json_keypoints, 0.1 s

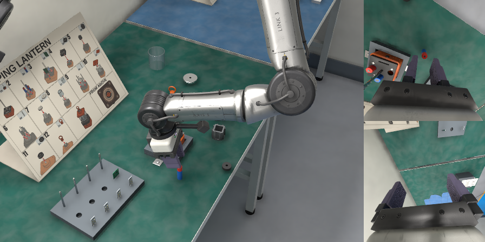R 576 -150 359, 0 0 -100, 0 100 0, 94. L 274 163 80, -7 25 -97, 96 26 0, 30. Base. Camera 1008 584 1046, -63 -34 -70, -47 88 -1
{"right": {"points": [576.0, -149.8, 478.9, 576.1, -206.9, 359.0, 576.1, -92.9, 358.8]}, "left": {"points": [282.7, 132.9, 195.9, 298.2, 169.8, 80.0, 249.9, 156.6, 80.2]}, "base": [0.0, 0.0, 0.000]}

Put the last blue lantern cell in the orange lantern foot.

{"right": {"points": [576.0, -149.8, 478.9, 576.1, -206.8, 359.0, 576.1, -92.8, 358.9]}, "left": {"points": [282.1, 133.3, 186.1, 298.2, 169.7, 70.1, 249.8, 156.7, 70.1]}, "base": [-0.2, 0.0, 0.000]}
